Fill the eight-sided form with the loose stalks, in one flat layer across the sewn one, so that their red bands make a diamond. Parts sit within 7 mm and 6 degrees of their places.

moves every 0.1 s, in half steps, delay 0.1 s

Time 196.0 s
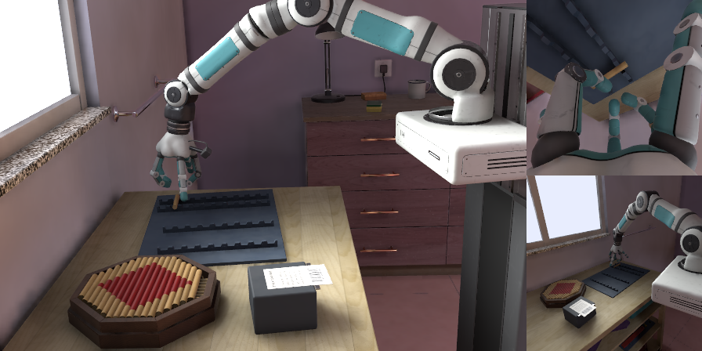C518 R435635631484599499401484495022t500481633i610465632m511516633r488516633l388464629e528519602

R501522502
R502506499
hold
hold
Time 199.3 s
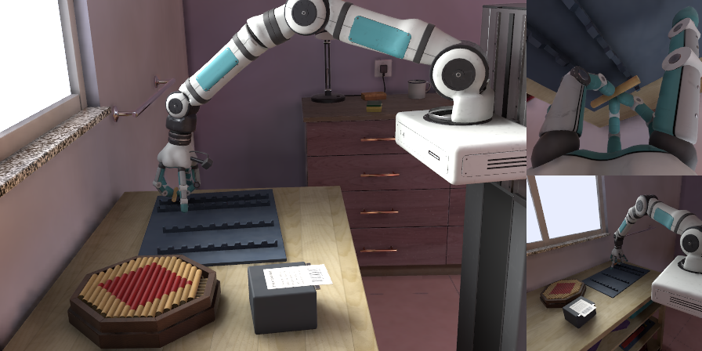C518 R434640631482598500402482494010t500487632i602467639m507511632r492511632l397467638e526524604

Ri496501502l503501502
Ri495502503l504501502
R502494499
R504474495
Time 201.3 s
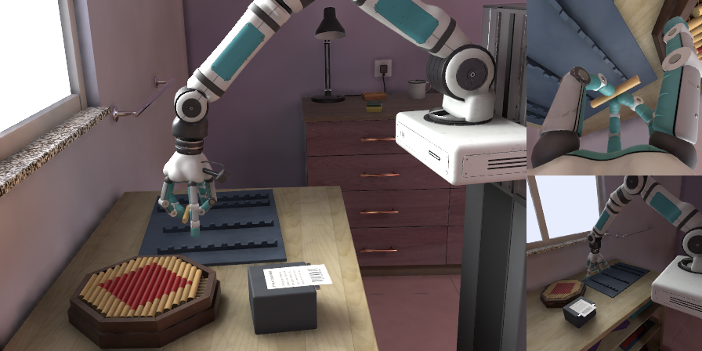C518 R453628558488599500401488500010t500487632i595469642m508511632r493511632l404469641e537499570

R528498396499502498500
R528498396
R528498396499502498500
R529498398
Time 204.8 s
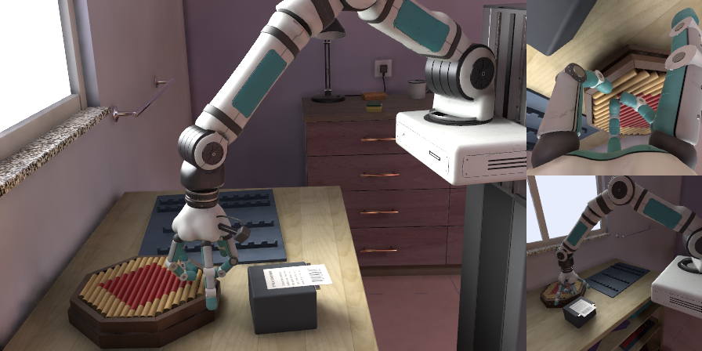C518 R465635503491600501401491504020t500482632i604467637m510514632r490515632l396467636e540508541

R520434547t500494500i507498494m503505500r496504500l494498495
R529440573t500491500m505507500r495507500l496499497
R534454591501500498500t500489501i502499498m506509501r494509501
R537466596501500496500t500489503m507510503r493510503l497499497
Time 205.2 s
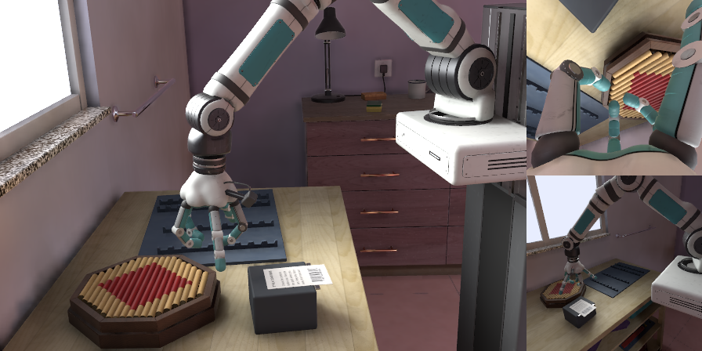C518 R470623514492600500400492504032t500475632i611464630m514519632r486519632l389464631e545497548

R538474598t500489507i501499499m507510507r493510507l498499498
R538478598501500498500m506507507
R538480600501500496500
R538482600t500498502
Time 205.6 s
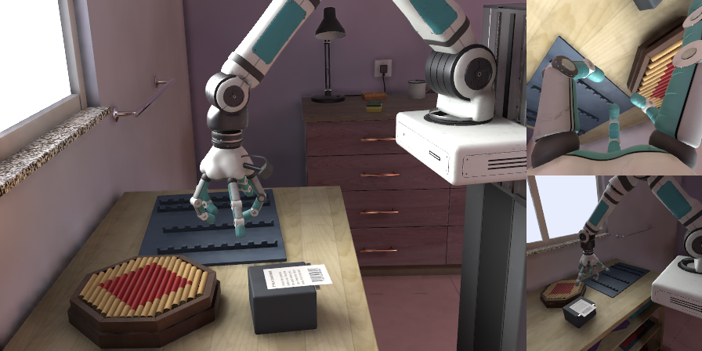C518 R478618535494600500400494504057t500463638i612463629m521530639r479530639l387463629e552487558

R538482598m500501500r499501501
R538480598501500498500
R539480596501500496500t500500499
R536482592501500496500
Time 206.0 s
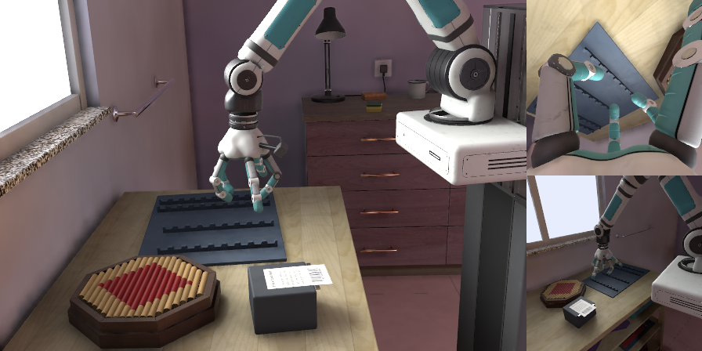C518 R486614556495600500400495504060t500462640i612463629m522531640r478531640l387463629e560481568

R528484575t500499500
R521488556501502498500t500500501
R513494529
hold
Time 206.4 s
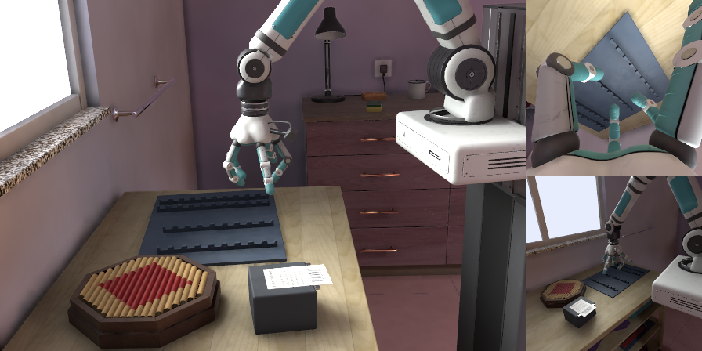C518 R492611570497600500400497505060t500462640i612463629m522531640r478531640l387463629e565477574

R502498501
hold
R501498502
hold
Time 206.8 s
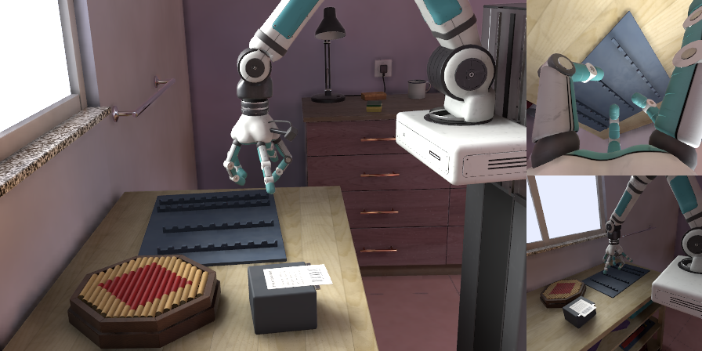C518 R492611570497600500400497505060t500462640i612463629m522531640r478531640l387463629e566477575

hold
hold
hold
hold
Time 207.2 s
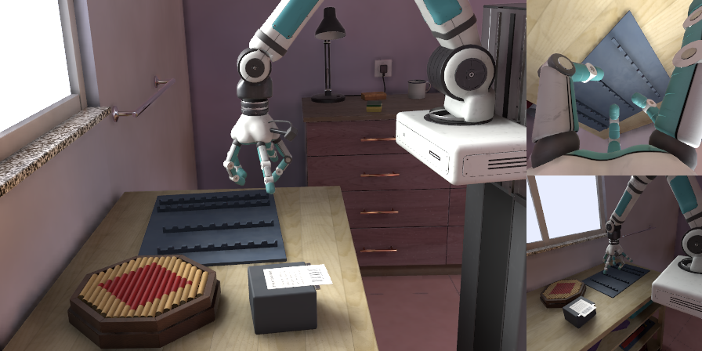C518 R492611570497600500400497505060t500462640i612463629m522531640r478531640l387463629e566477575

hold
hold
hold
hold
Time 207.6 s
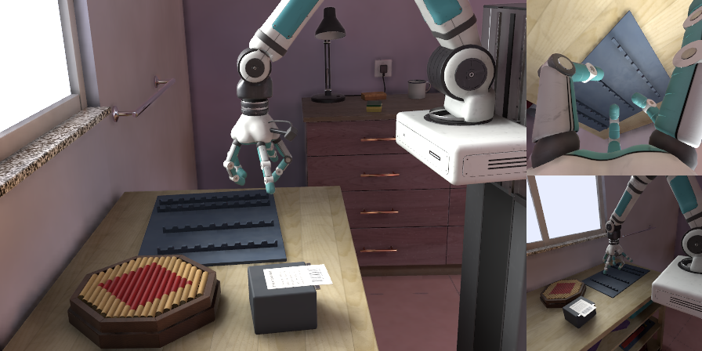C518 R492611570497600500400497505060t500462640i612463629m522531640r478531640l387463629e566477575

done
